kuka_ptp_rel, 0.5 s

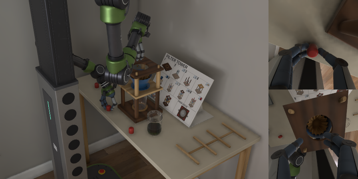R joints -34 -2 125 28 -95 140, 363 28 356, 0 -4 -100, -11 -99 4, 56, tips 0 -37 145, 12 36 146, -12 36 146. L joints -25 -29 87 48 -37 102, 217 105 22, 0 0 -100, 36 -93 0, 24, tips 0 20 146, 12 -20 147, -12 -20 147. Torso joints 824. Base. Camera -596 -1386 1170, 48 71 -52, 83 -56 0

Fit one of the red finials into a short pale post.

R: PTP_REL {A1 18.16, A2 -15.09, A3 10.11, A4 1.79, A5 3.92, A6 -4.62}
R: GRIP(46.2)
R: SET_thumb({thumb_x 0.0, thumb_y 5.3, thumb_z -0.3})
R: SET_index({index_x 0.0, index_y -4.9, index_z -0.1})
R: SET_middle({middle_x 0.0, middle_y -5.3, middle_z 0.0})
L: PTP_REL {A1 -0.23, A2 -1.99, A3 5.40, A4 -3.19, A5 -2.21, A6 4.22}
L: GRIP(4.9)
L: SET_thumb({thumb_x 0.0, thumb_y -14.9, thumb_z -7.9})
L: SET_index({index_x 0.0, index_y 10.7, index_z -4.9})
L: SET_middle({middle_x 0.0, middle_y 10.3, middle_z -4.9})
